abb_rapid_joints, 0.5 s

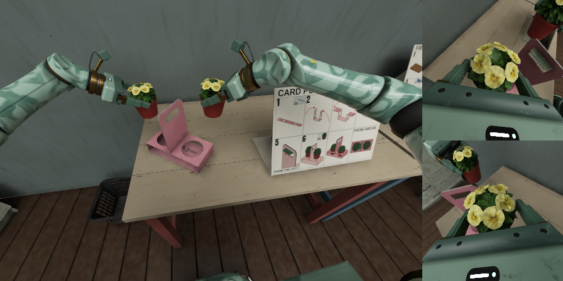R joints 94 48 -77 103 -108 51 -11, 613 -109 1032, 50 65 -58, 79 -61 0, 97. L joints 94 29 -75 51 -77 75 -84, 700 127 999, 22 -79 -58, -96 -27 0, 95. Torso joints 256. Base. Head -11 47. Camera 180 -16 1290, 67 -14 -73, -20 -98 0
T_ROB_R: MoveAbsJ [94.4,48.5,-77.4,103.1,-108.1,50.8,-11.2], vmax, fine, tool0;
T_ROB_R: g_MoveTo 97.2;
T_ROB_L: MoveAbsJ [93.5,28.9,-74.8,51.4,-76.7,75.3,-84.2], vmax, fine, tool0;
T_ROB_L: g_MoveTo 94.6;
Set_torso [255.8];
Set_base [0.0,0.0,0.0];
Set_head [-11.4,46.9];

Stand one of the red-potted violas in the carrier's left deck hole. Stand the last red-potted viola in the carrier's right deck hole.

T_ROB_R: MoveAbsJ [86.0,44.3,-80.7,111.9,-128.2,46.1,7.0], vmax, fine, tool0;
T_ROB_R: g_MoveTo 95.0;
T_ROB_L: MoveAbsJ [88.9,27.1,-75.8,53.5,-75.0,81.4,-97.2], vmax, fine, tool0;
T_ROB_L: g_MoveTo 91.9;
Set_base [-0.1,0.1,0.0];
